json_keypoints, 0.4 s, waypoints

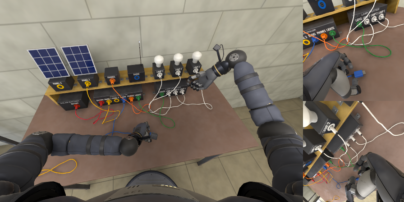R 565 -181 231, -17 95 -26, 28 -20 -94, 7, tips 18 31 106, 18 63 108, 6 44 74, -10 41 66, -21 39 59. L 378 9 18, 6 -42 -91, -99 -14 0, 16, tips 17 -25 107, 17 -68 108, 7 -43 74, -10 -41 63, -22 -40 58. Base. Head 0 53. Camera 125 0 656, 61 0 -80, 0 -100 0
{"right": {"points": [585.7, -295.5, 261.7, 561.1, -178.7, 243.6, 568.6, -184.2, 218.2], "thumb": [18.0, 31.5, 106.1], "index": [17.7, 63.1, 107.7], "middle": [6.4, 43.9, 74.3], "ring": [-9.9, 40.6, 65.5], "little": [-21.4, 39.0, 59.5]}, "left": {"points": [370.3, 58.6, 126.5, 359.8, 6.2, 17.6, 395.4, 11.4, 17.6], "thumb": [17.2, -24.9, 106.5], "index": [17.3, -68.4, 108.0], "middle": [6.6, -43.5, 73.8], "ring": [-9.6, -41.4, 63.3], "little": [-21.8, -39.8, 57.8]}, "base": [0.0, 0.0, 0.000], "head": [0.000, 0.920]}

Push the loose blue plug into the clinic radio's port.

{"right": {"points": [586.1, -295.4, 261.7, 561.5, -178.5, 243.7, 569.0, -184.1, 218.0], "thumb": [17.1, 31.6, 106.0], "index": [17.9, 62.9, 108.4], "middle": [6.3, 44.1, 74.5], "ring": [-9.9, 40.6, 65.7], "little": [-20.8, 39.2, 59.2]}, "left": {"points": [368.1, 66.0, 139.6, 358.6, 12.7, 31.0, 394.3, 18.6, 30.9], "thumb": [17.1, -24.7, 106.4], "index": [17.3, -68.6, 108.1], "middle": [6.6, -43.6, 73.4], "ring": [-9.6, -40.4, 65.5], "little": [-20.9, -38.6, 59.8]}, "base": [0.1, 0.0, 0.000]}
